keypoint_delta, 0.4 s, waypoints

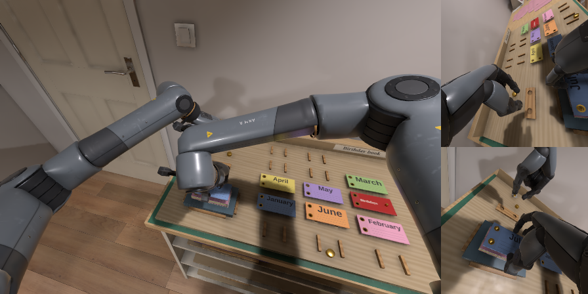R -24 484 332, -1 100 -1, 41 1 91, 31, tips 17 14 111, 27 78 112, 6 45 64, -14 43 57. L -26 435 470, 0 100 0, -97 0 -25, 7, tips 17 -29 123, 25 -63 125, 6 -44 75, -13 -40 67. Base. Camera 557, 0 68 73, 100 0 0

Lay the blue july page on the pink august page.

R500505500506501514494500486t501508499i500493498m500500500r500500500 L500500500496500499505500501t500501500i500500500m500499499r500500500 B500500500
